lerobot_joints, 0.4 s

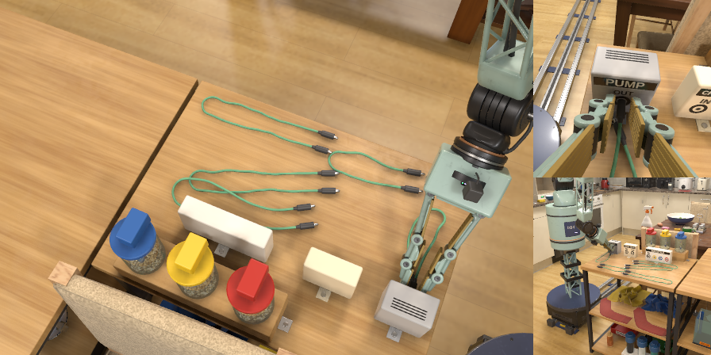R joints 8 65 131 73 42 -22, 441 159 806, -30 69 -66, 91 41 1, 22. Torso joints 229. Base. Camera 379 520 1795, 36 -25 -90, -63 -78 -3
{"j1.pos": 8.1, "j2.pos": 64.7, "j3.pos": 131.5, "j4.pos": 72.9, "j5.pos": 41.7, "j6.pos": -21.7, "grip.pos": 13, "t1.pos": 229.3, "forward.pos": 0.0, "left.pos": 0.0, "turn_left.pos": 0.0}

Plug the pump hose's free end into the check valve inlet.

{"j1.pos": 9.7, "j2.pos": 62.2, "j3.pos": 129.4, "j4.pos": 63.9, "j5.pos": 43.3, "j6.pos": -14.2, "grip.pos": 32, "t1.pos": 229.4, "forward.pos": 0.1, "left.pos": -0.1, "turn_left.pos": 0.0}
